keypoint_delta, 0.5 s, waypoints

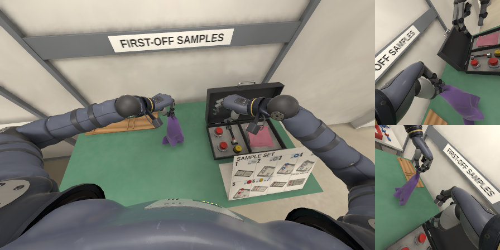R 145 437 327, -19 97 18, -70 -26 66, 39, tips 15 20 124, 24 74 125, 6 74 125, -10 40 66, -21 39 60. L -75 467 367, 16 97 19, -63 25 -74, 0, tips 15 -36 125, 26 -46 124, 6 -49 126, -10 -43 56, -22 -42 51. Base. Head 6 57. Camera 1638, 0 84 54, 100 0 0

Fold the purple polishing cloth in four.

R500500500500500500500500500t500500500i500500500m500500500r500500500l500500500 L474416485512498499516497494t504467486i494510495m499513492r500500500l500500500 B500500500 E501500
